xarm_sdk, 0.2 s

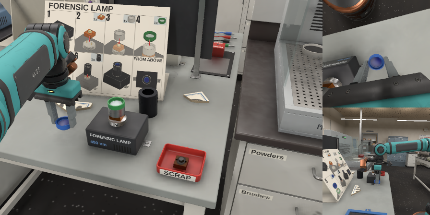R 511 398 59, 0 0 -100, -38 92 0, 43. Camera 156 -203 561, 65 50 -57, 62 -79 2
arm.set_servo_cartesian([510.9, 397.8, 58.8, -179.9, 0.0, -157.5])
arm.set_gripper_position(333)

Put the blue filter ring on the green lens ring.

arm.set_servo_cartesian([531.9, 370.0, 108.7, -179.9, 0.0, -157.6])
arm.set_gripper_position(256)
